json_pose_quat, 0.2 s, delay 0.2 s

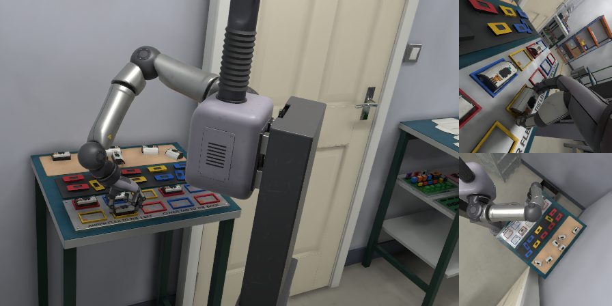R 321 -67 879, 0 0 -100, -70 -71 0, 55, tips 13 3 105, 20 71 105, 5 71 105, -8 36 46. Base. Camera -201 1023 1626, 21 -89 -41, -95 -28 13
{"arm": {"position": [0.321, -0.067, 0.879], "rotation": [0.001, 0.926, -0.378, -0.001], "gripper": 0.055, "thumb": [0.013, 0.003, 0.105], "index": [0.020, 0.071, 0.105], "middle": [0.005, 0.071, 0.105], "ring": [-0.008, 0.036, 0.046]}, "base": [0.000, 0.000, 0.000]}

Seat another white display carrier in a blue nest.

{"arm": {"position": [0.322, -0.070, 0.901], "gripper": 0.070, "thumb": [0.013, -0.001, 0.105], "index": [0.020, 0.081, 0.105], "middle": [0.005, 0.080, 0.105], "ring": [-0.008, 0.034, 0.052]}}
